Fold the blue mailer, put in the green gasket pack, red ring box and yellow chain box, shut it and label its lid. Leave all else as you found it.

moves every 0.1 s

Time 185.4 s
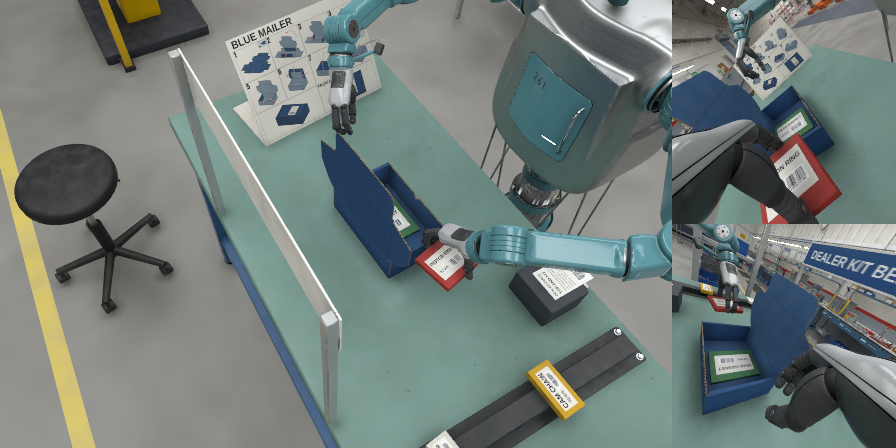C557 R507738485522596484466492406026t515526625i521567625m504567625e544698574 L560754401499600501568501427096t515510623i521399626m504399625e643692367

L468504552501503500500e458503519
L468504548501504501500e459502522
L469503544500506501500
L469503541500507501500
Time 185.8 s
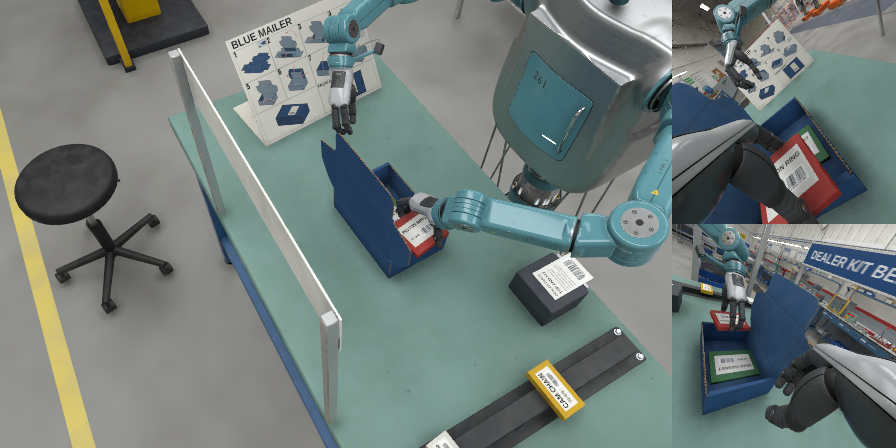C557 R507738485522596484466492406026t515526625i521567625m504567625e544698574 L546755422499600502563502422096t515510623i521399626m504399625e625693376

L469503539500507500500
L468503538500508500500
L470503535500508501500
L482502522
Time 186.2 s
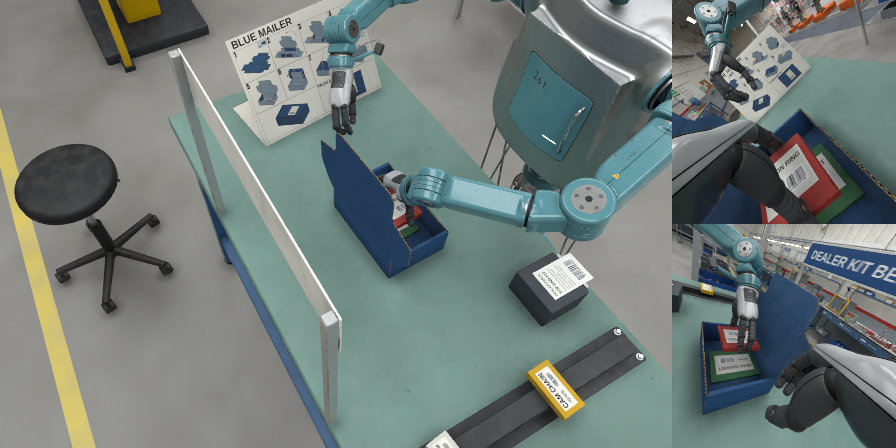C557 R507739485522596484466492406026t515526625i521567625m504567625e544698574 L533757438500600502554502416096t515510623i521399626m504399625e610697392

L494500508
hold
hold
L499516499e498505504
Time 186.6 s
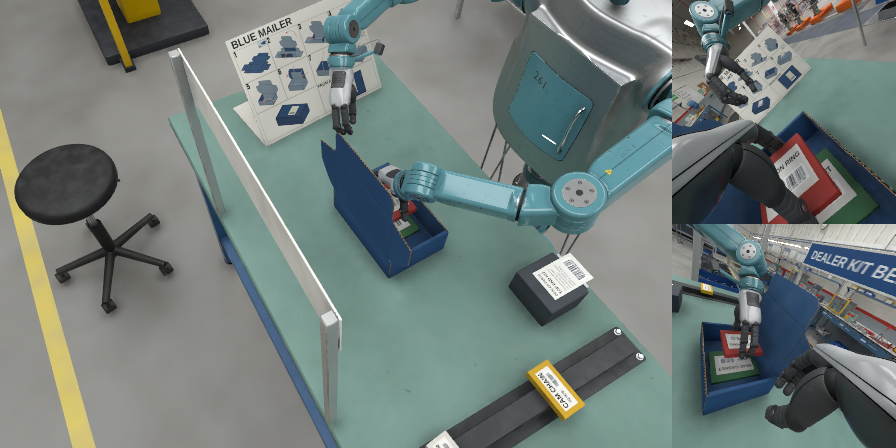C557 R507738484522596484467492406026t515526625i521567625m504567625e544698574 L532757440499600502553502415096t515510623i521399626m504399625e608697394

L498532499
L499540499
L500538499
L500530499
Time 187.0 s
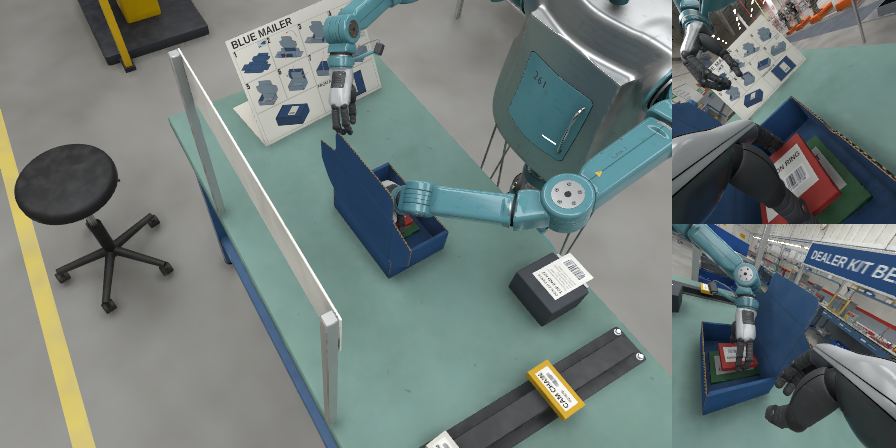C557 R507739485522596484466492406026t515526625i521567625m504567625e544698574 L531772440499600502553502415096t515510623i521399626m504399625e608705400

L500520500t501480504i499512503
L500510501
hold
hold
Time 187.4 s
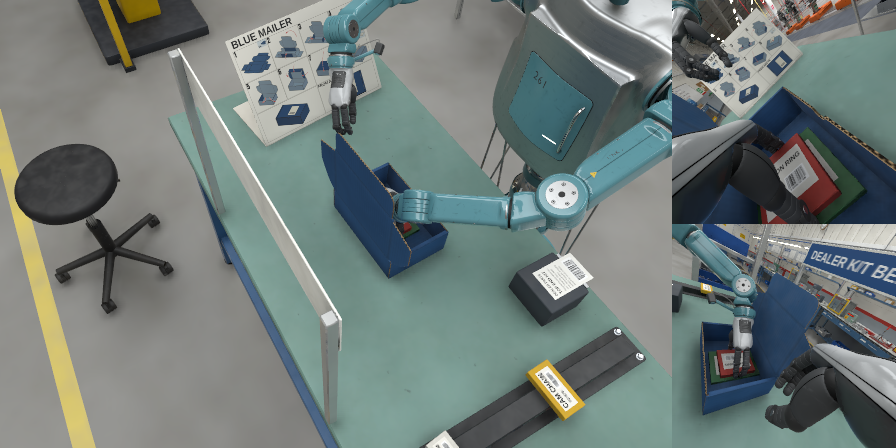C557 R507738485522596484466492406026t515526625i521567625m504567625e544698574 L531777440499600502553502415096t515510624i521399626m504399625e608708402

Lt500485503i500509502m500506500
Lt500495501i500503501m500502500
Lt500501500i500499500m500499500
Lt500501500i500499500m500499500
Lt500501499i500498499m500498500
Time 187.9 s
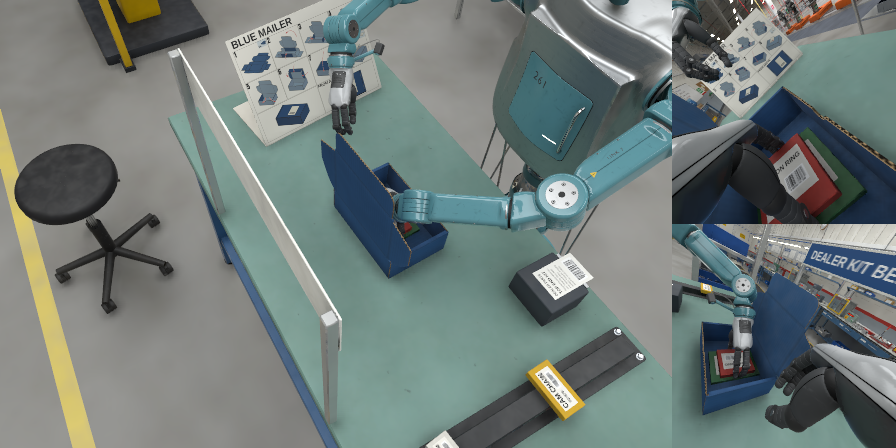C557 R507739485522596484466492406026t515526625i521567625m504567625e544698574 L531777440499600502553502415096t515513623i521397625m504398625e608708402

Lt500501500i500497499m500497500
Lt500505498i500494497m500493499
Lt500505497i500494497m500492498
Lt500504498i500497498
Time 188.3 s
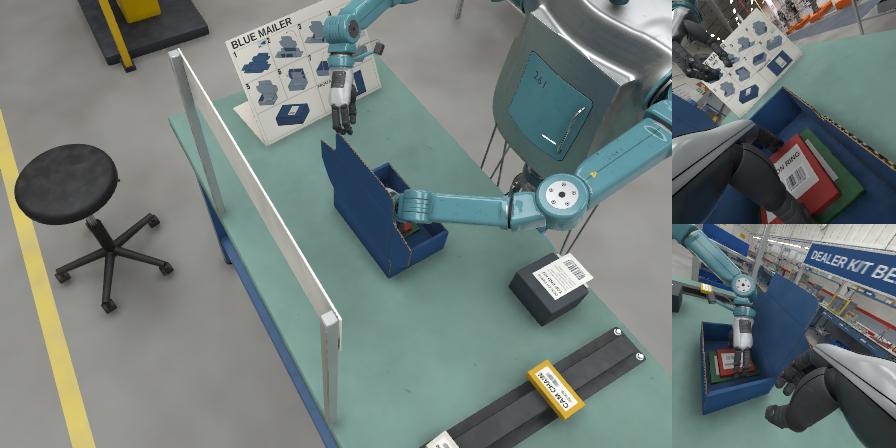C557 R507739485522596484466492406026t515526625i521567625m504567625e544698574 L531777440499600502553502415096t515516622i521394624m504393625e608708402

Lt500500499
hold
Lt500499501i501495498
hold
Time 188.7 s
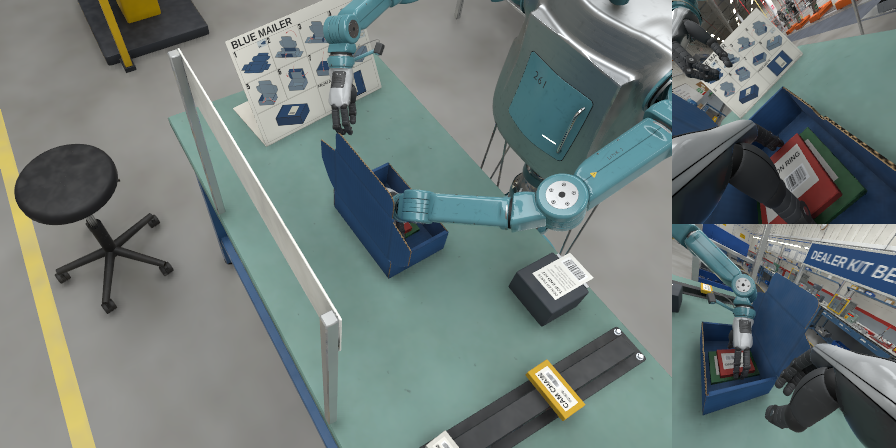C557 R507739485522596484466492406026t515526625i521567625m504567625e544698574 L531777440499600502553502415096t515517620i521394624m504389623e608708402

hold
Li500497498
hold
Lt500500499
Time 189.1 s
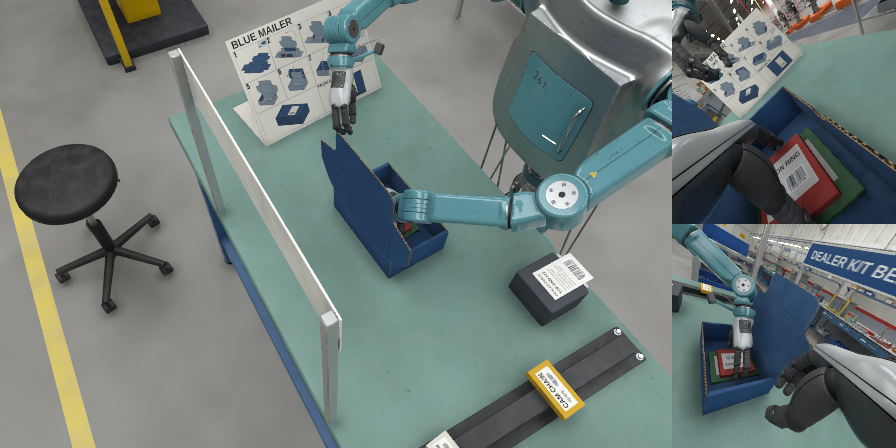C557 R507739485522596484466492406026t515526625i521567625m504567625e544698574 L531777440499600502553502415096t515517621i521393624m504389623e608708402

hold
Li500496498
hold
hold
hold
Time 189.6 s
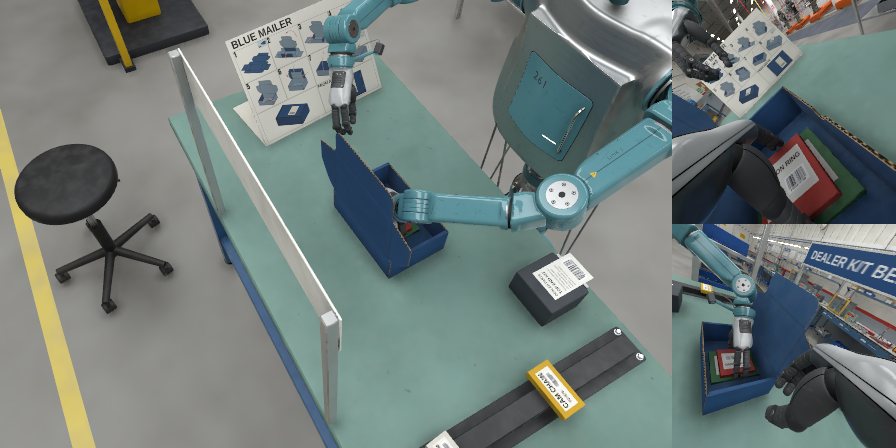C557 R507739485522596484466492406026t515526625i521567625m504567625e544698574 L531777440499600502553502415096t515517620i521394624m504389623e608708402

L500481500499500499500t500505498i500488494m500496497
L502462499t500509495i500485491m500490492e500476481
L509454493499500499500t499513493i500484490m500487491
L519457485499500499500t500509494i500489492
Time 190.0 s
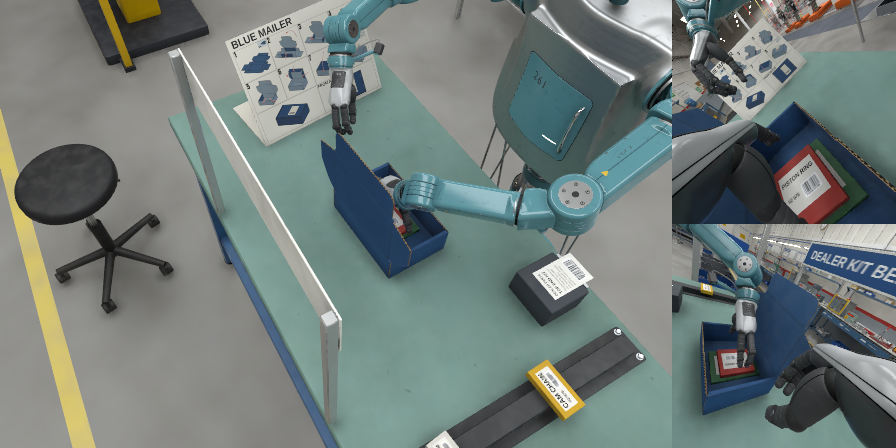C557 R507739485522596484466492406026t515526625i521567625m504567625e544698574 L534762438500600500553500415096t515527615i521381618m504378616e609700395

L531463474t499506496i501491493
L540471464t501502498i501494494
L543481456i500499497m500500499e543486459
L542489452e545490465
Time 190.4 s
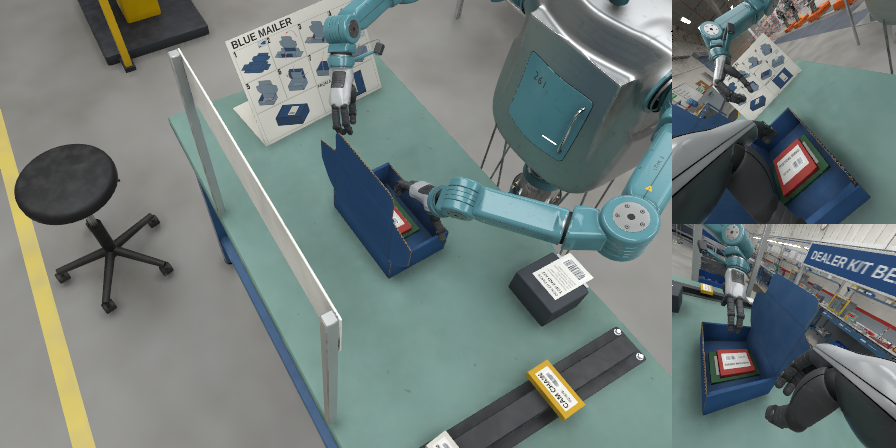C557 R507739485522596484466492406026t515526625i521567625m504567625e544698574 L550751422500600500553500415096t515530612i521376612m504376614e623692377

L541495450e546495472
L540498448e546498477
L540500447e545496481
L539501448
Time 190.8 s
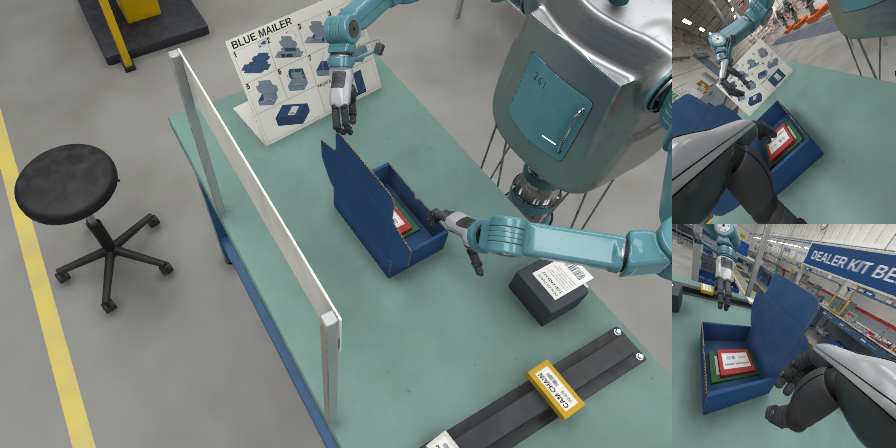C557 R507739485522596484466492406026t515526625i521567625m504567625e544698574 L567750400500600500553500415096t516531612i521377612m504376613e643690366

L538500447500501500500
L538500447
L537501446
L536502446501500499500
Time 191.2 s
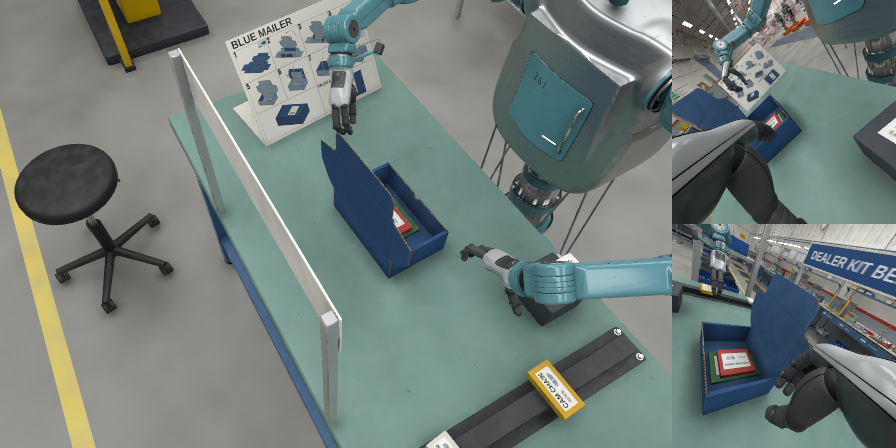C557 R507738485522596484466492406026t515526625i521567625m504567625e544698574 L583750377499600501552501415096t516531612i521377612m504376613e660689362

L536502446e522494498
L536502446
L536501447500500500500
L536504448
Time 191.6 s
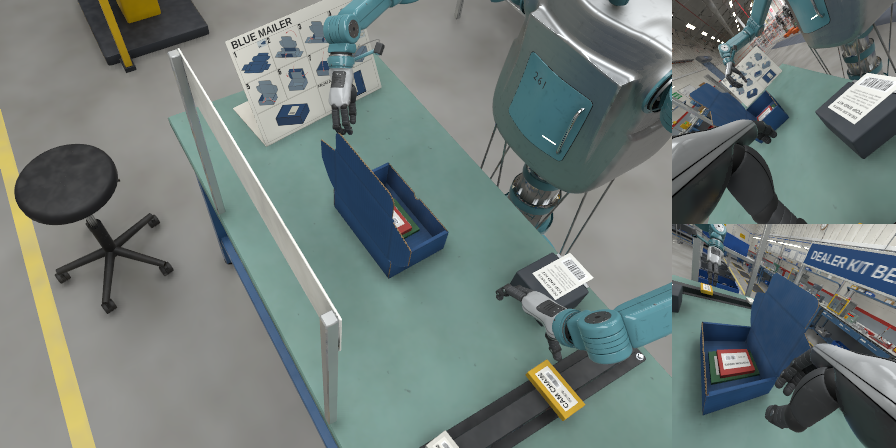C557 R507738485522596484466492406026t515526625i521567625m504567625e544698574 L598751354499600502552502415096t516531612i521377612m504376613e668688362

L533513451
L529522457500501500500
L523530466
L518532475
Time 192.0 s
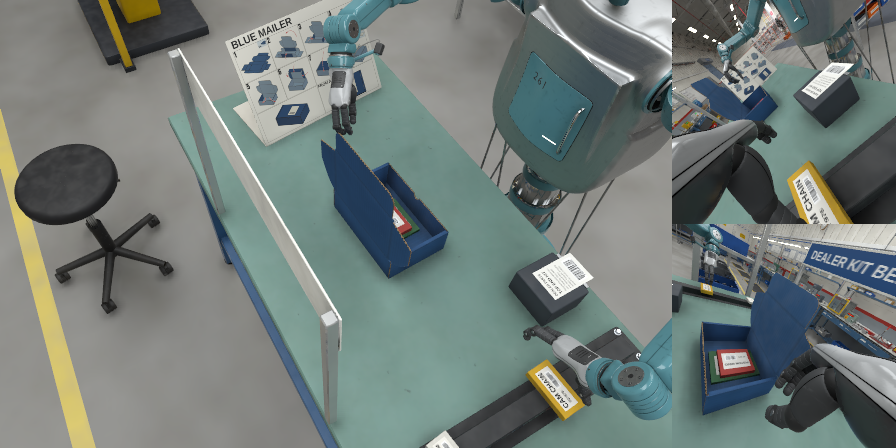C557 R507739485522596484466492406026t515526625i521567625m504567625e544698574 L609759339498600503552503414096t516531612i521377612m504376613e665692363

L510522486
hold
hold
hold
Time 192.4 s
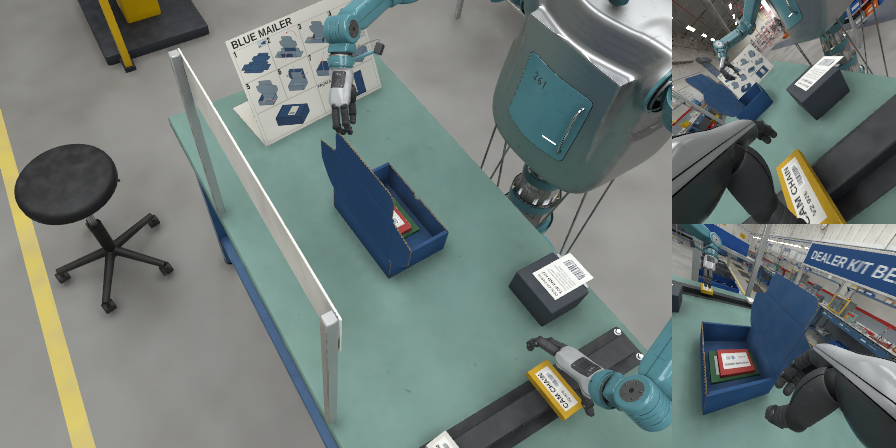C557 R507738485522596484466492406026t515526625i521567625m504567625e544698574 L611764335499600502552503414096t516531612i521377612m504376613e661695364

L498508496
L497515493
L498519495
L499519498
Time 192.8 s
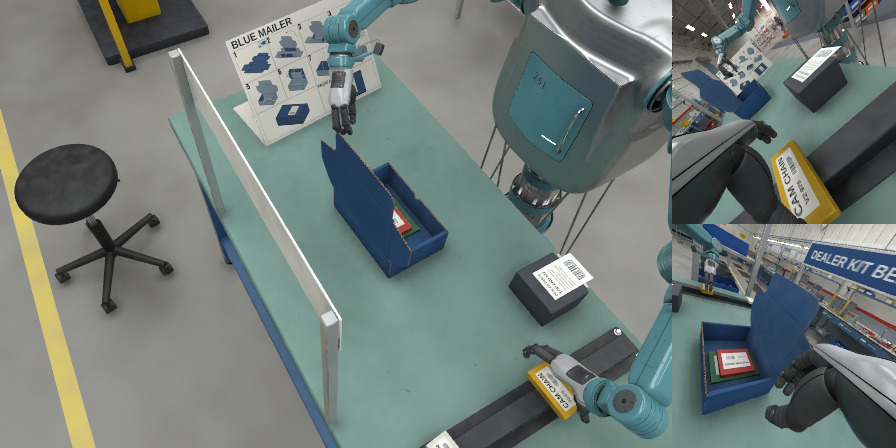C557 R507739485522596484466492406026t515526625i521567625m504567625e544698574 L611770333499600502552503414096t516531612i521377612m504376613e653699366

L500512500
hold
hold
hold
Lt500495503i500503503m500504504
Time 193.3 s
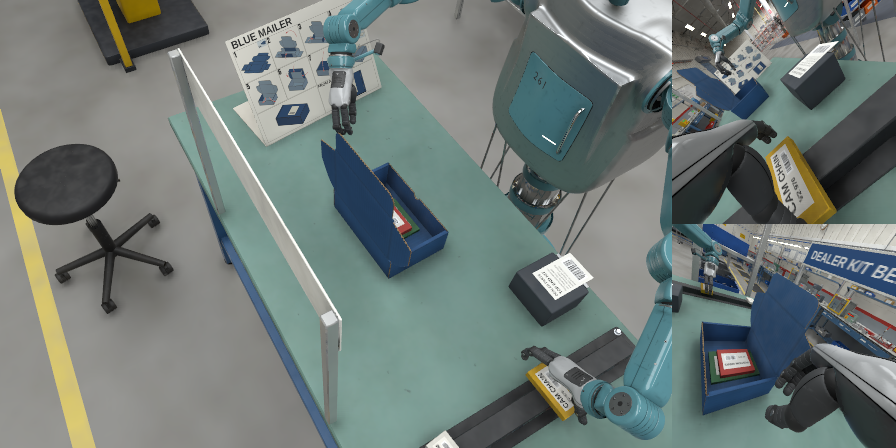C557 R507738485522596484466492406026t515526625i521567625m504567625e544698574 L611772333499600502552502414096t516530612i521377612m504376613e650701367

hold
Li500504504m500505504
Li500505504m500506504
Li500506504m500506504
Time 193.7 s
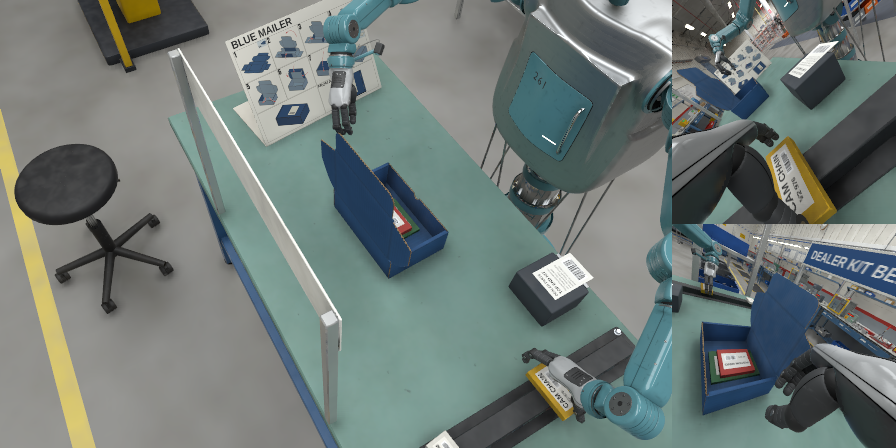C557 R507739485522596484466492406026t515526625i521567625m504567625e544698574 L611772333499600502552502414096t516525615i521382617m504383619e650701367

Lt499499501i500507505m500505504
Lt499498502i500507504m500505503
Lt500496502i500507504m500506503
Lt500496502i500508504m500506503
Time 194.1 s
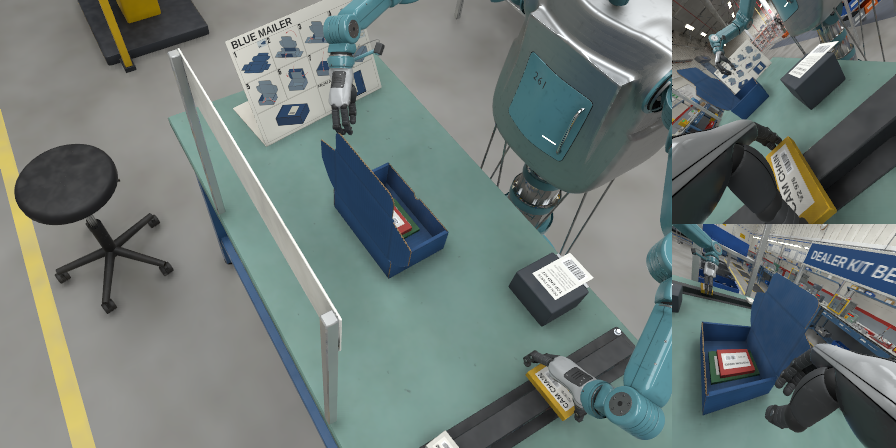C557 R507739485522596484466492406026t515526625i521567625m504567625e544698574 L611772333499600502552502414096t515523617i521389622m504388623e650701367

Lt500495502m500505503
Lt500496502i500506502m500505501
Lt500501500i501501501m500505501
Lt500502499m500505500
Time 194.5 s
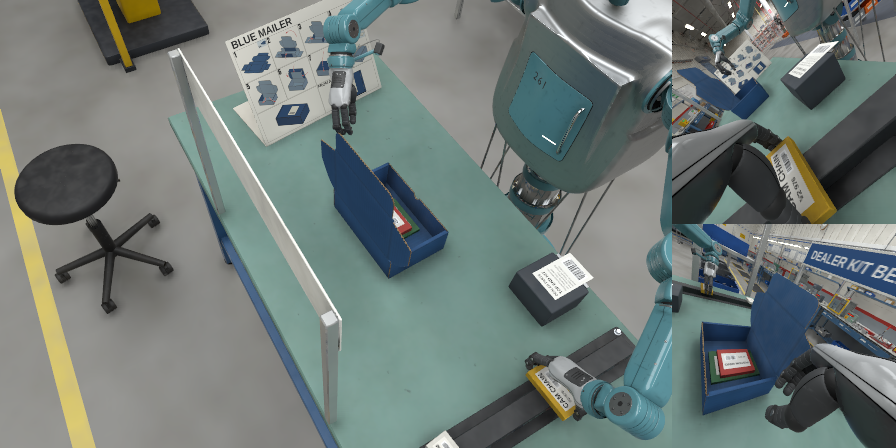C557 R507739485522596484466492406026t515526625i521567625m504567625e544698574 L611772333499600502552502414096t515520619i521394624m504396625e650701367

Li500499500m500506501
Lm500505500
Lt500492503i500504501m500502500
Lt500484505i500509502m500504500
Lt500478506i500512503m500506501
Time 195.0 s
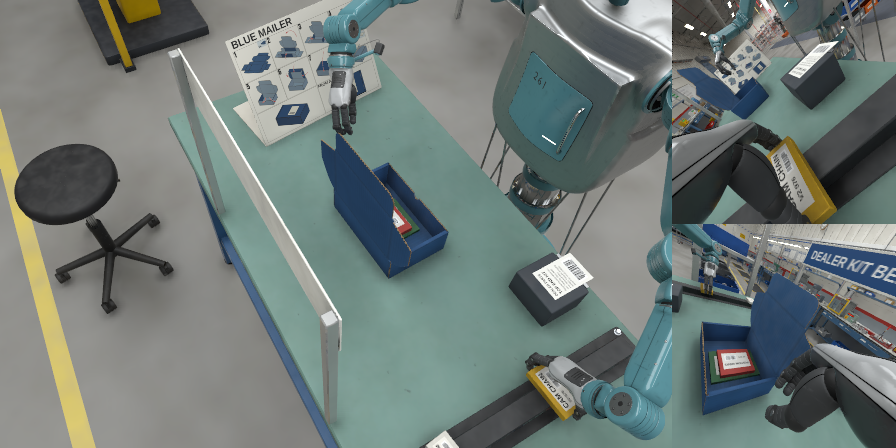C557 R507738485522596484466492406026t515526625i521567625m504567625e544698574 L611772333499600502552502414096t515518620i521395624m504397625e650701367

Lt500482504i499512503m500509501
Lt499485503m500511501
Lt499486503i499514504m500512501
Lt499487503
hold
L500495500
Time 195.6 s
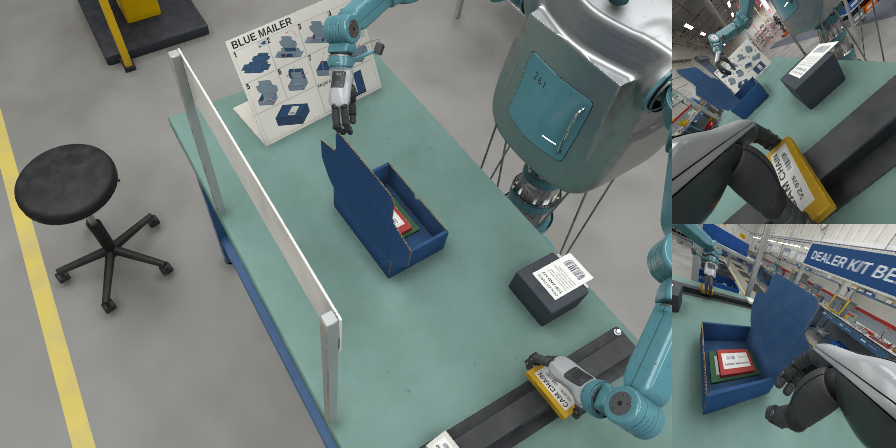C557 R507739485522596484466492406026t515526625i521567625m504567625e544698574 L611772333499600502552502414096t516516621i521394624m504396625e650700367

L500483500
L496470504e527479489
L490461513e531474489
L482462525t497486503i500514504
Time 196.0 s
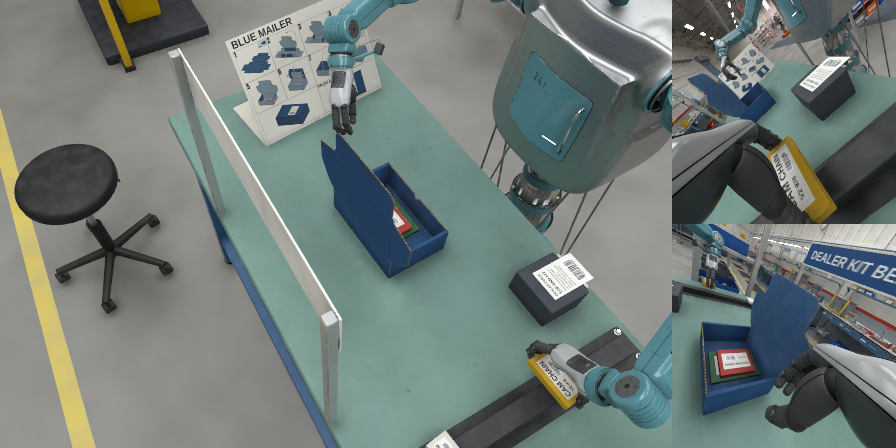C557 R507738485522596484466492406026t515526625i521567625m504567625e544698574 L608759337499600502552502414096t516516621i521394624m504396625e660693363

L474467535
L467478543
L463489549
L461497551e491499500
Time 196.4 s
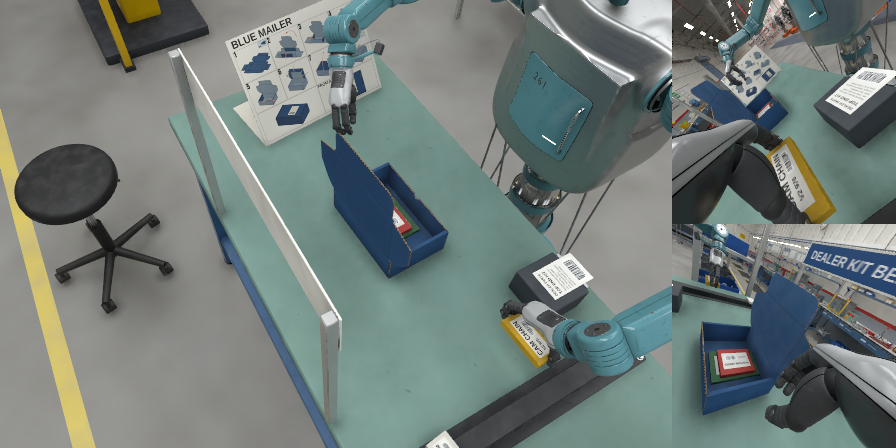C557 R507739485522596484466492406026t515526625i521567625m504567625e544698574 L594752355500600502552502414096t514517621i521394624m504396625e665689362

L461500552501499500500t499487503i499515504e485500501
L460500553e480502502
L461499553e476504503
L461500552500500501500e472504504
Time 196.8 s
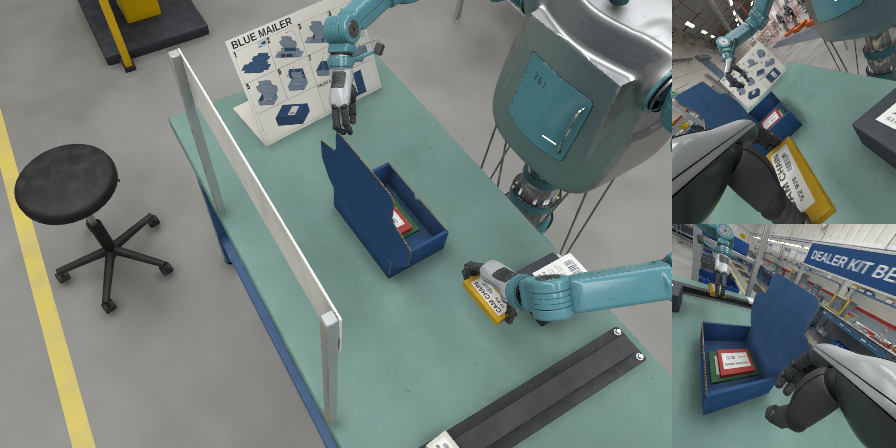C557 R507739485522596484467492406026t515526625i521567625m504567625e544698574 L577752378500600502553502415096t514517621i521394624m504397625e657690363

L462502553e469504506
L463503554e466505509
L464503554e464505512
L465503553e462505515
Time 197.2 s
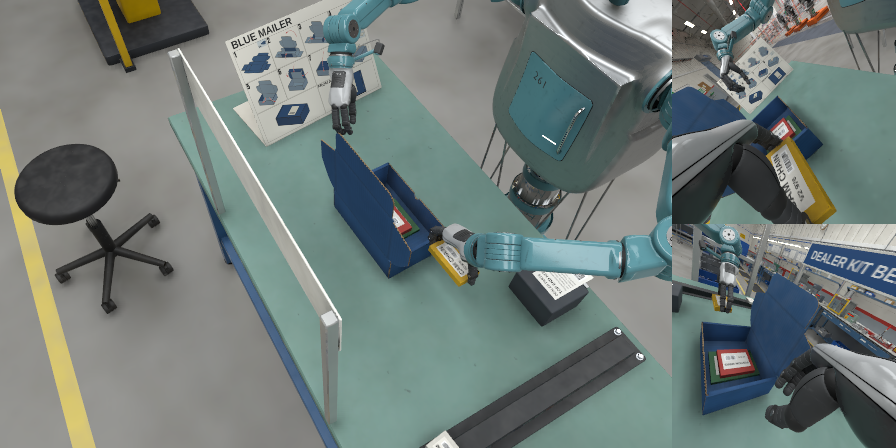C557 R507738485522596484466492406026t515526625i521567625m504567625e544698574 L562754401500600502553502415096t514517621i521394624m504397625e642692367

L465504552e461505518
L465504550t500488502e460505521
L466503547e460505524
L467503543e463503526
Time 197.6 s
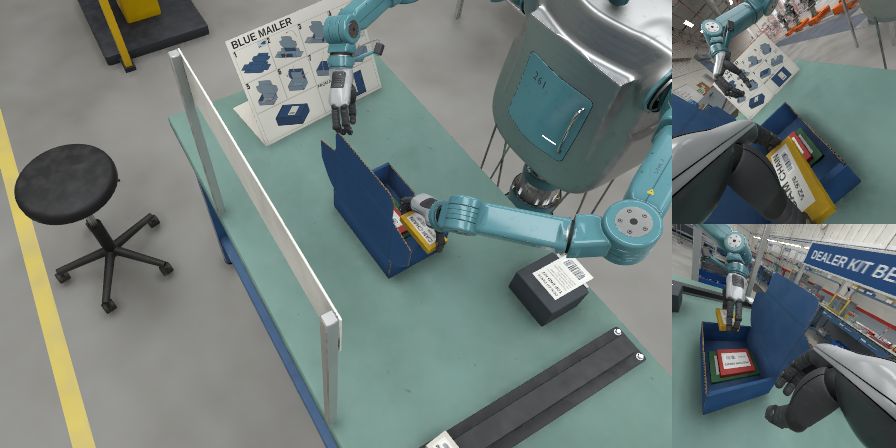C557 R507739485522596484466492406026t515526625i521567625m504567625e544698574 L547756422500600502553502415096t516516621i521394624m504397625e625694376

L467502540e465503529
L467502539e466503532
L468503539e467503535
L475502530t497489502i499516503m501511501
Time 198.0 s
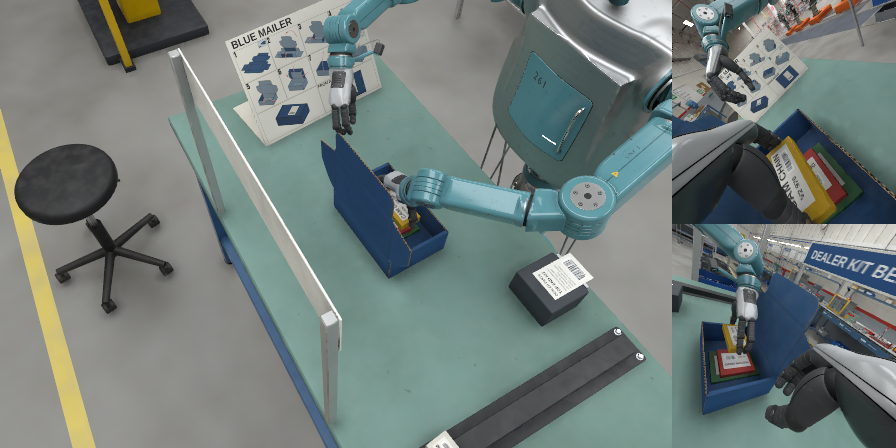C557 R507739485522596484466492406026t515526625i521567625m504567625e544698574 L533757439500600502552502415096t516516620i521394624m504397625e611695390

L488500515
hold
hold
L500500499
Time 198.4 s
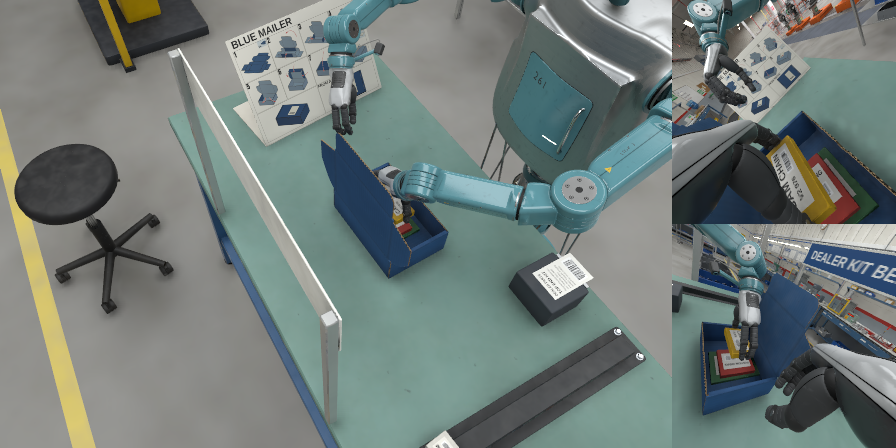C557 R507738484522596484467492406026t515526625i521567625m504567625e544698574 L532758440499600502553502415096t515516620i521395624m505396625e608695394

hold
hold
L499512499
L498526499
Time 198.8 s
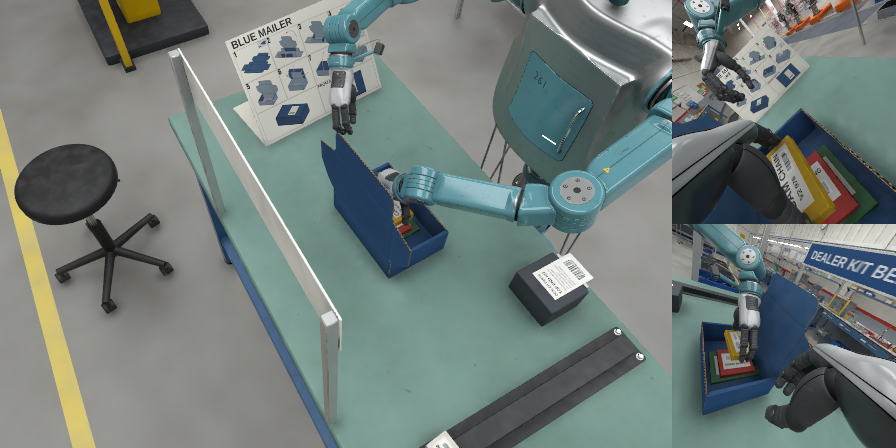C557 R507738485522596484466492406026t515526625i521567625m504567625e544698574 L531761440499600502553502415096t515516620i521395624m505396625e608697395

L499533499
L499530500
L500523500
L501516500
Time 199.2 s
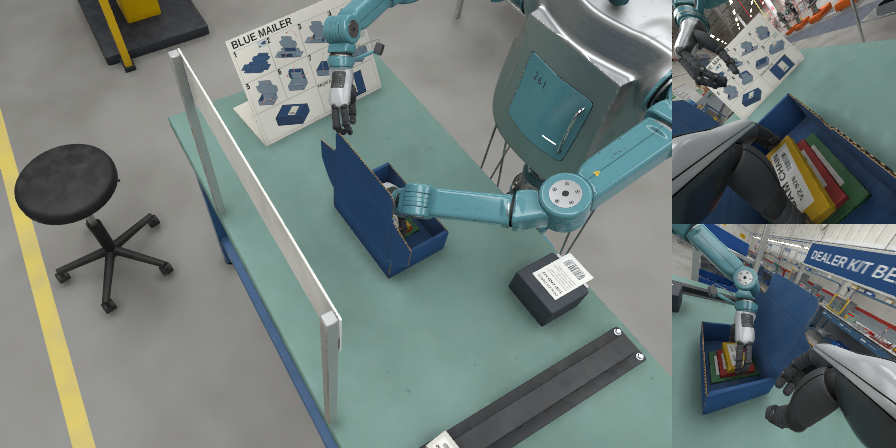C557 R507739485522596484466492406026t515526625i521567625m504567625e544698574 L531773440499600502553502415096t515516620i521395624m505396625e607704400

L500508499
L500502500
hold
L500500500
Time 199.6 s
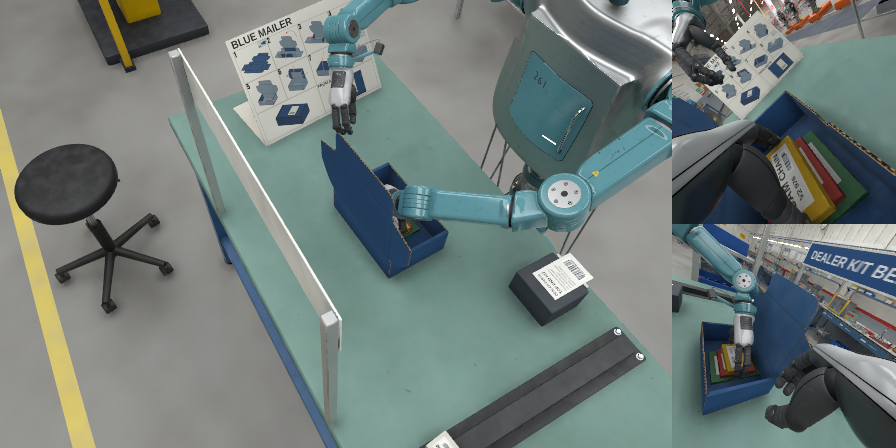C557 R507738485522596484466492406026t515526625i521567625m504567625e544698574 L531774440499600502553502415096t515516620i521395624m505396625e607705400

L500501500t499492502i500511503m500509501
Lt500497501i500504501m500503501
Lt500501500i500499500m500499500
Lt500501499i500499499m500499500
Lt500501499i500499499m500498500
Lt500502498i500498498m500498499
Lt500504498i500494497m500493497
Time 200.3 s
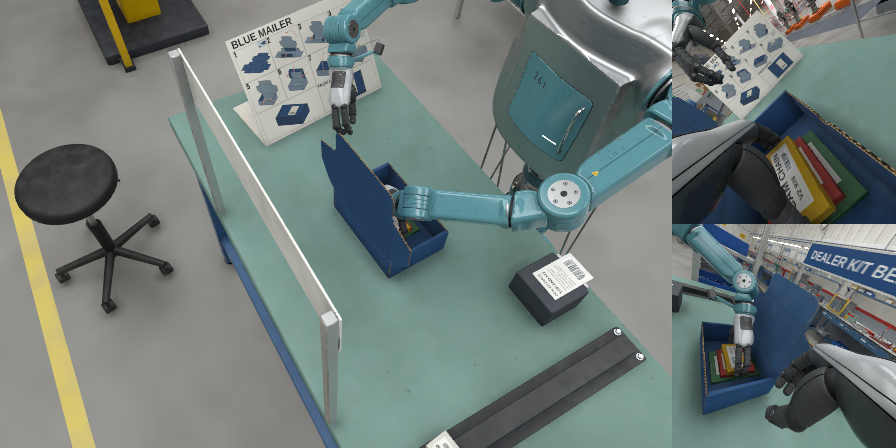C557 R507739485522596484466492406026t515526625i521567625m504567625e544698574 L531774440499600502553502415096t515520619i521393623m505394625e607706401

Lt500505497i500493496m500490494
Lt500502499
Lt500499500i500497498m500496497
Lt502498501
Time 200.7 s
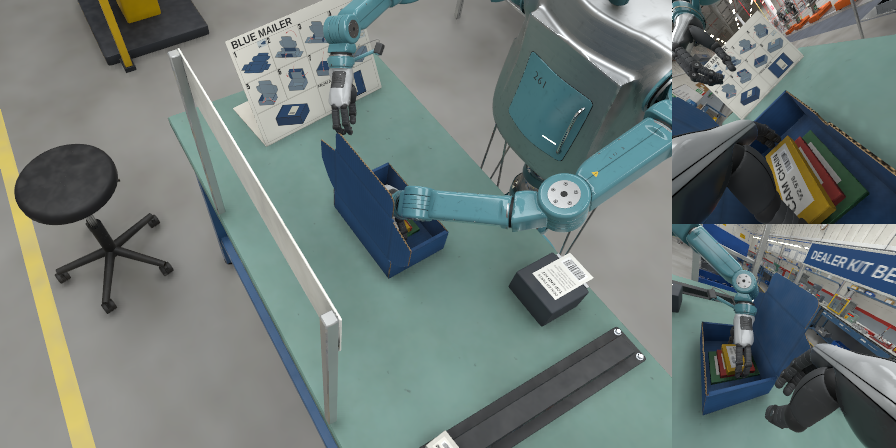C557 R507739485522596484466492406026t515526625i521567625m504567625e544698574 L531774440499600502553502415096t515523617i521386619m505384620e607706401

Li500499500
Lt499500500i500499500
hold
hold
R493495494498507497500 L501481499499500499500t500495503i500505503m500505503e500486490
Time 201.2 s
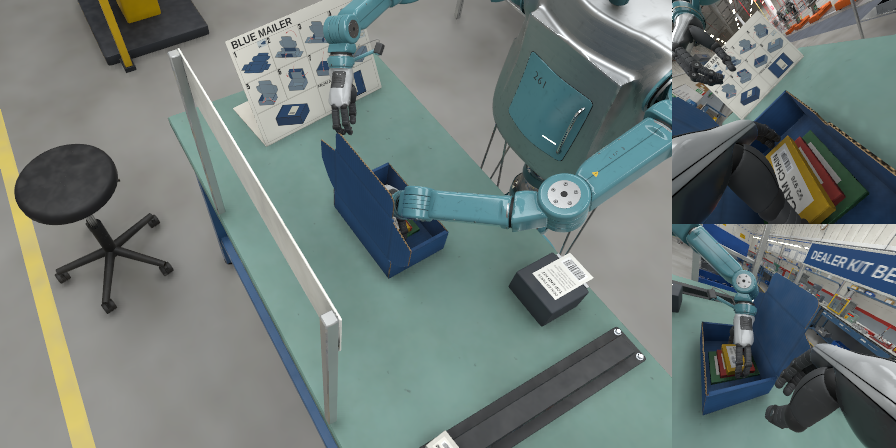C557 R507739485522596484466492406026t515526625i521567625m504567625e544698574 L531774440499600502553502415096t515522618i521385618m505385620e607706401

R485489489497515494500 L504462498499499499500t500490506i500510506m500510506e502474480
R482486486497518493500 L509454490501493498500t500489506i500511506m500511505e510469470
R483486486497518493500 L514456483503486496500t500490504i500513504m500511503
R483487487497518492500 L519461475505479495500t500489502i500513502m500511501
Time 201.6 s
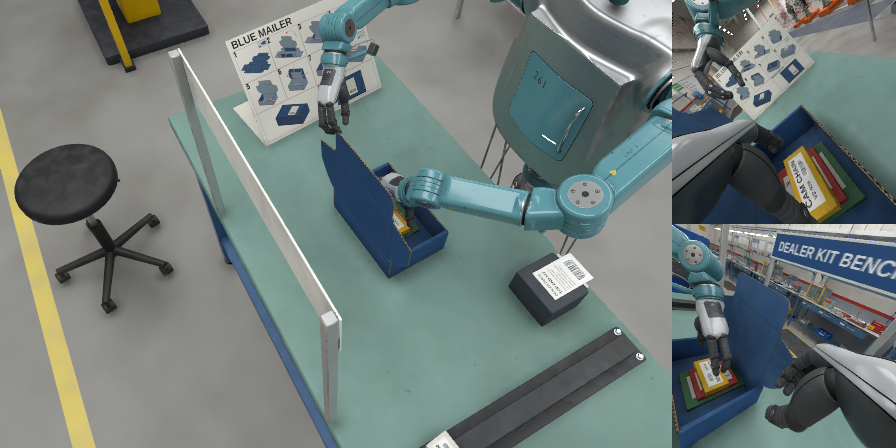C557 R501733479527593474445493417026t515526625i521567625m504567625e542697570 L535757436502600503561501421096t515511623i521397625m505396625e611694389

R482486486496517492500 L521466470507474495500t500490501i500509500m500513500
R482487486496518493500 L523469467508472495500t500494500i500510500m500512500
R483486486497518493500 L523469467508472495500t500494500i500512500m500512500
R483487487497518493500 L522470467508472495500t500490500i500513500m500512500e537475474
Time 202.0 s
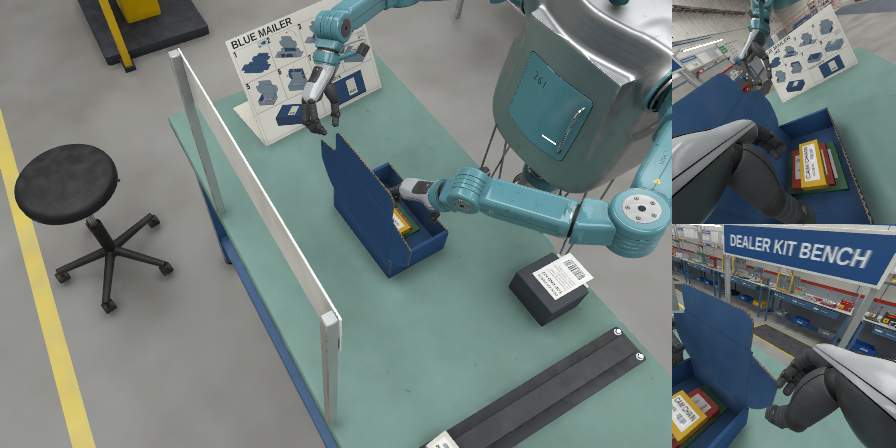C557 R493727473529588462424496435026t515526625i521567625m504567625e540696565 L544743423505599514587503451075t515501624i521411625m505411625e626684374

R484488488497516493500 L518472467508472495500t500488500i500512500m499512500
R490493493498510496500 L512475467509472496500t500489500i500512500m499512500
R496497497499504499500 L505479466510472498500t500489500i500512500m500512500
R500500500500501500500 L497483466510473500500t500489500i500507500m500510500
